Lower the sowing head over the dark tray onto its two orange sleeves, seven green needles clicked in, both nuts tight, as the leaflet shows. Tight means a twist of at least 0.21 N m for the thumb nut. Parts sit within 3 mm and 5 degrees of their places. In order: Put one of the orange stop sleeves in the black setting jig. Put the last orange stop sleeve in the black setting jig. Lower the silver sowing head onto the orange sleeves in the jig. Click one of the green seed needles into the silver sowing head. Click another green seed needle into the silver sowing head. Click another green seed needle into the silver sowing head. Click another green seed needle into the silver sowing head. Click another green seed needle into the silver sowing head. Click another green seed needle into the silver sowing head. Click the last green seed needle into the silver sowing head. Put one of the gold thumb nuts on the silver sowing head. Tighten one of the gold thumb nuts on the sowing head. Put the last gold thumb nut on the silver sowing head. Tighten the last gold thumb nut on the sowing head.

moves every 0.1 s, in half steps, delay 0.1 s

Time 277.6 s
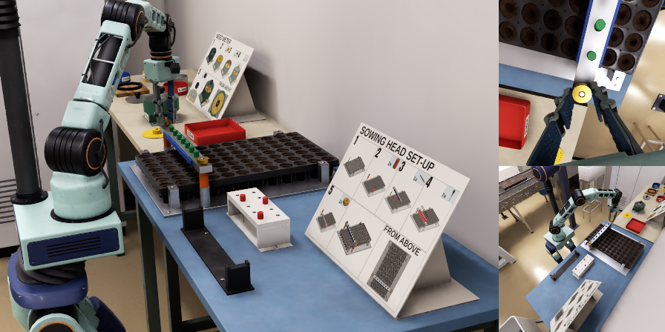C520 R434658807499600500434499425030e423570721

hold
R498496498500498500514
hold
hold
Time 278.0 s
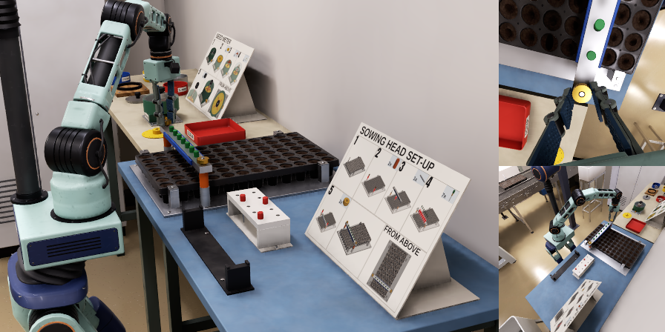C520 R434658806499600500434499425038e423570721

hold
R500502500500496500500
R500500500500474500500
R500500500500448500500
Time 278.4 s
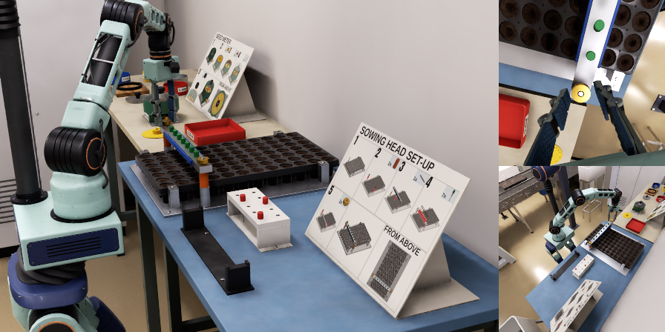C520 R434658806499600500437499422044e423570721

R500502500500422500500e520506498
R500502500498404500500
R500500500498400500500
R500500500500398500500
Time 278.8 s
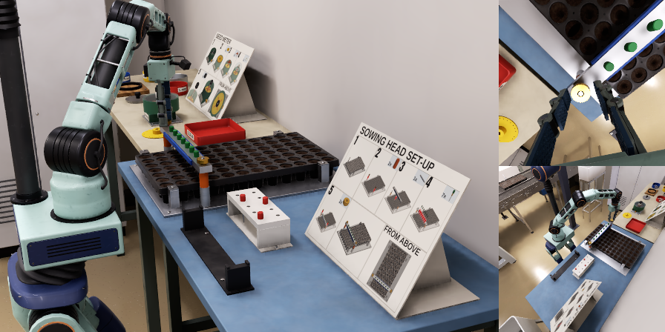C520 R434658806499600499504499400044e427571721

R502500500500396500500
R500500500498398498500e524510499
R500500500498400498500
R500502500498396500500
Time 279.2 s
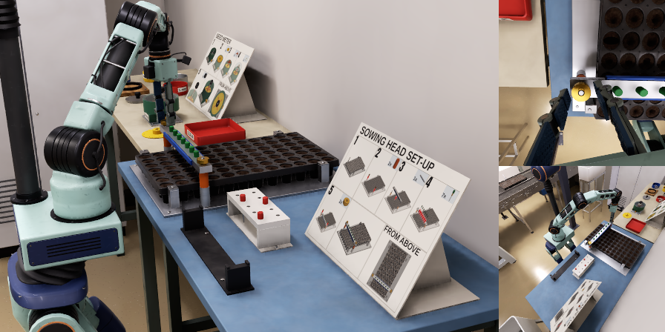C520 R434658806500600499567499426044e430572720

R500500500498398500500
R500500500498400500500
R500502500498400500500
R500502500498398500500
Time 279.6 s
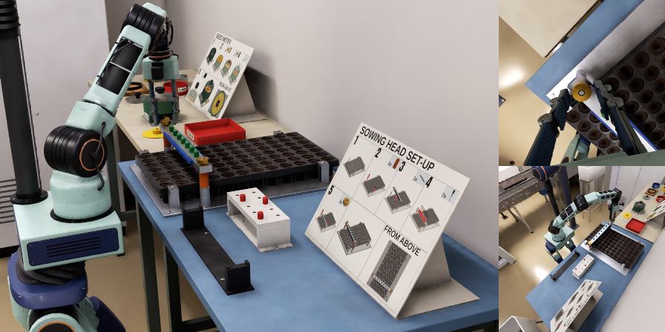C520 R434658806501600499600499494044e435574720

R500500500498396500500e527514497
R500500500500398500500
R502500500500400500500
R500500500498398500500
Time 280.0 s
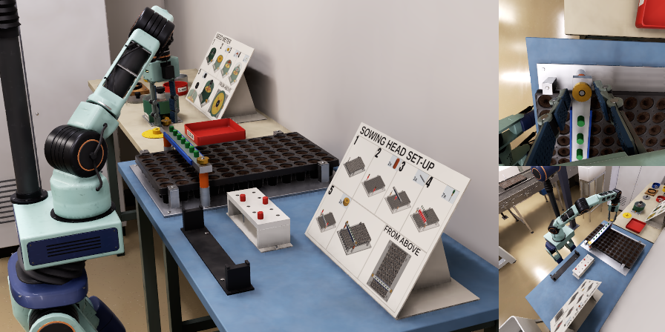C520 R434658806501600501567499574044e441578719

R500502500498398500500
R500502500498398500500
R500500500498396500500e522520501
R498500502500396500500
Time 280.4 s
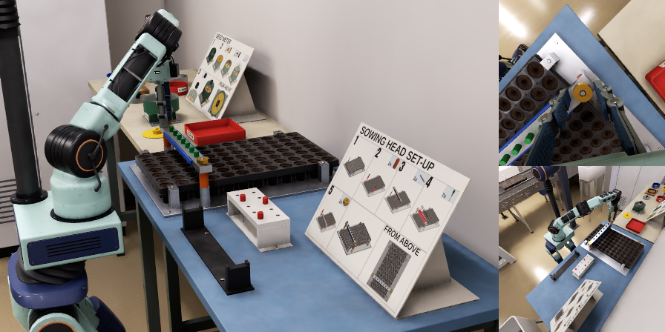C520 R434658806500600500505500600044e444580719

R500502500500398500500
R500500500498400498500e518522502
R500500500498414498500
R500500500498434500500
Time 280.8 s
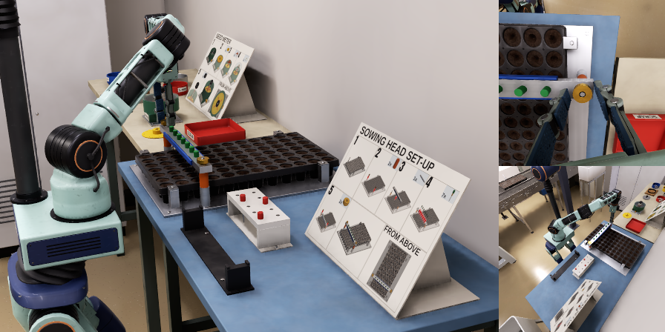C520 R434658806500600501429500570044e449585719

R500500500500464500500
hold
hold
hold
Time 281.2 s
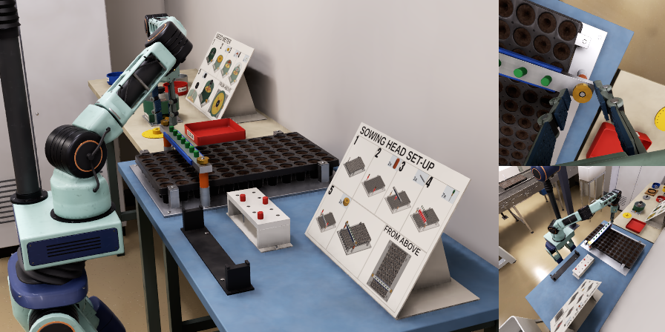C520 R434658806500600501419499558044e450586719

R500500500500500500460
R500500500500500500460
R500500500500500500460
R500500500500500500463
hold
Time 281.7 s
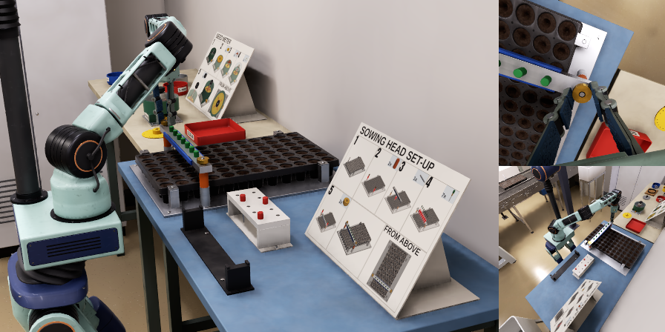C520 R434658806500600501419499558031e450586719

hold
hold
hold
R500500500500526500500
R500500500500556500500
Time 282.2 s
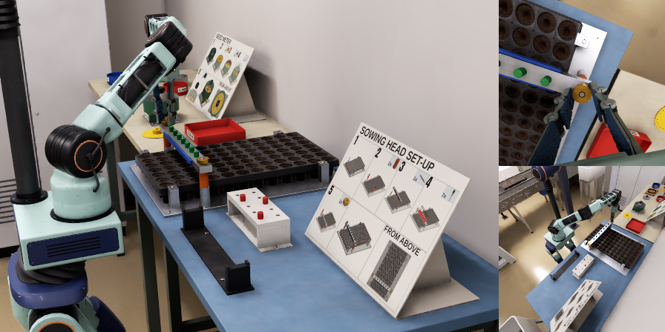C520 R434658806500600501424499565030e449586719

R500500500500580500500
R500500500502594500500e486484496
R502498498502600500500
R502498498502602500500
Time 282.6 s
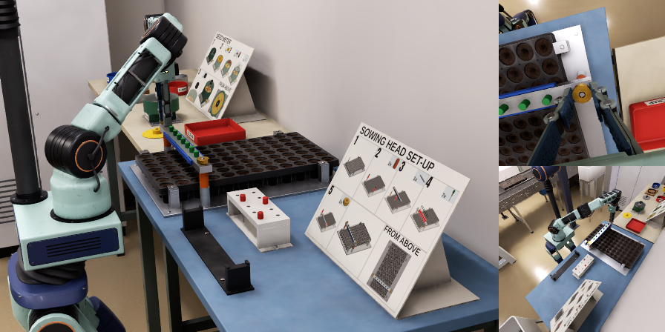C520 R434658807500600501481499598030e446582719

R502498498502604500500
R502498498502606500500
R502498498502602500500e484486498
R502498498502604500500
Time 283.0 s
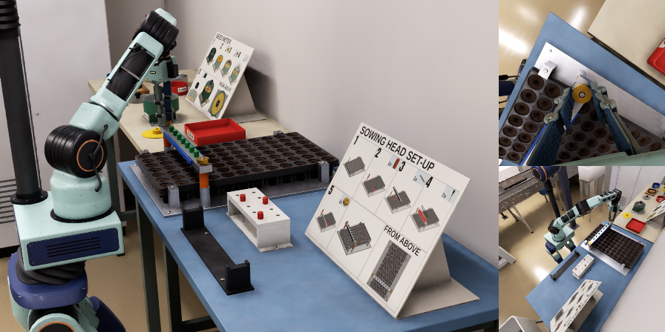C520 R434658807500600500548500588030e442579719

R500498496502604498500
R500498496502604498500
R500498496500602500500
R500498496500602500500
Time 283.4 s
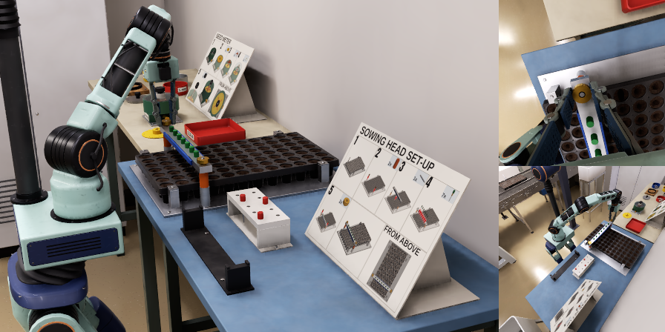C520 R434658807500600500598500518030e437576720

R500496496500604500500e484488500
R500496496500604500500
R498496496500602500500
R498496496502604500500
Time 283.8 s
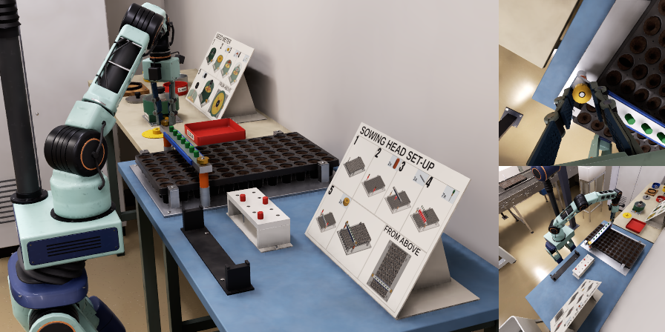C520 R434659807500600499581499442030e432573720

R498496496502600500500
R498496496500600500500
R498496496500602502500
R498496498502602500500e486494498
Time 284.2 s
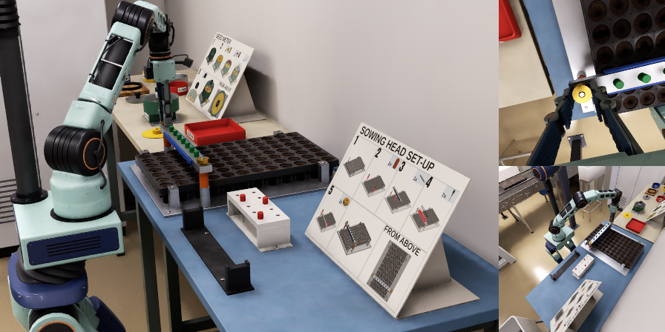C520 R434659807500600499517499402030e428571721

R498496498502604500500
R498496498502602500500
R498496498502584500500
R498496498502564500500
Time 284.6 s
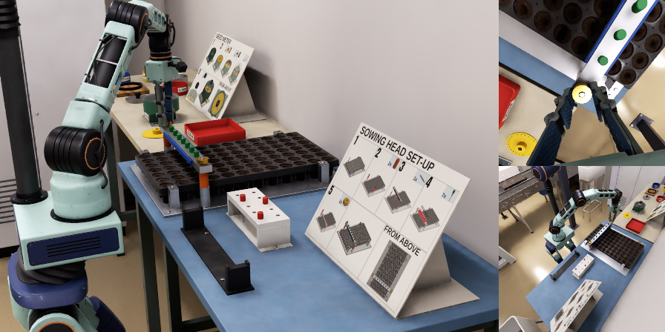C520 R434659807499600499453499412030e425571721

R498496498502538500500
hold
hold
R498496498500500500514
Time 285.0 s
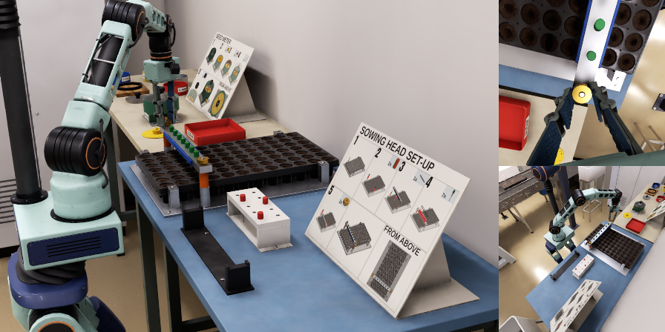C520 R434659807499600499434499425030e423570721

hold
hold
R498500500
R500500500500494500500
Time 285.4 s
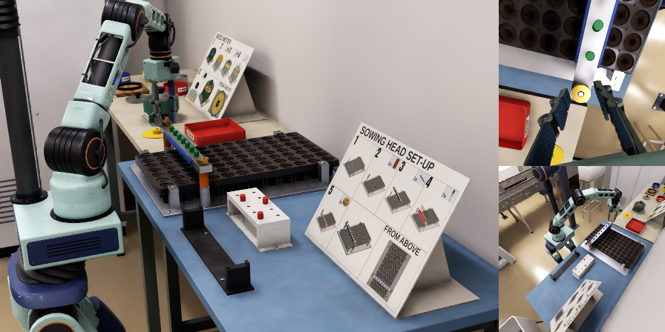C520 R434658806499600499433499425044e423570721

R500500500500472500500
R500500500500448500500
R500502500500424498500
R500502500500404498500
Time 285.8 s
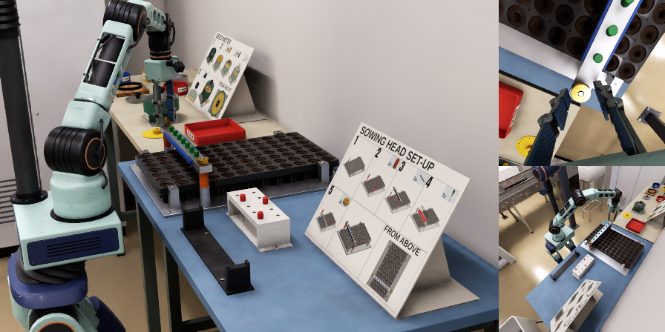C520 R434658806499600500465499406044e425570720

R500500500498398500500
R500500500498398500500
R500500500498396500500e526510499
R500500500498398500500
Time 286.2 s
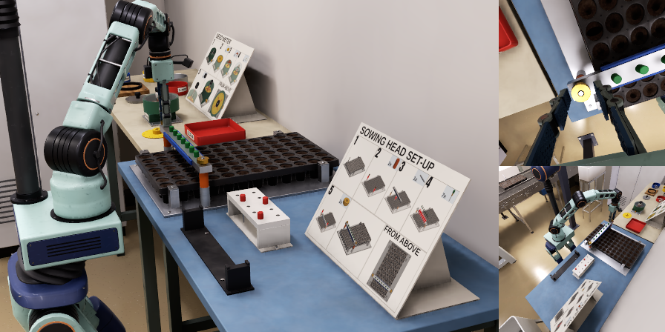C520 R434658806500600499542499409044e429572720

R502502500498398500500
R500502500498398500500
R500500500500396500500
R500500500500396500500
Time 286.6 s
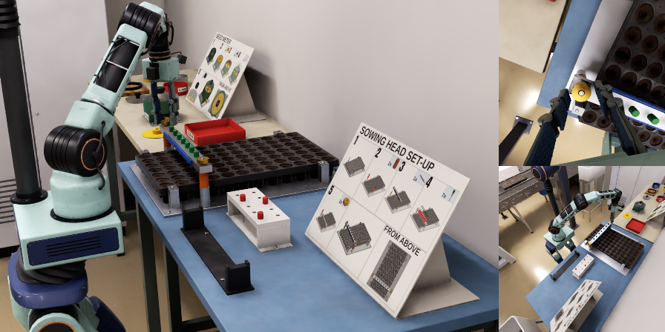C520 R434658806500600499594499466044e434574720

R500500500498398500500e524514499
R500500500498396498500
R502500500498400498500
R498500500498398500500
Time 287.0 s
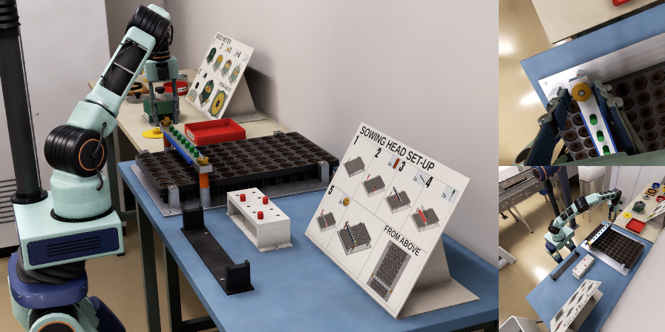C520 R434658806501600500590499543044e438576719

R500502502498398500500
R502502500498398500500e524520499
R500500500498396500500
R500500500500398500500
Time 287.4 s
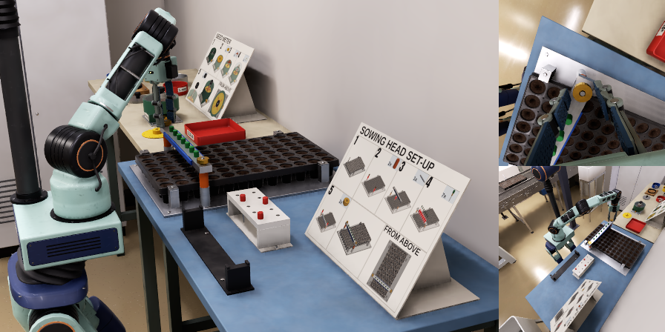C520 R434658806501600500533499594044e443580719

R500500500498398500500
R500500500498398500500e522520503
R500502500498398500500
R500502498498400500500
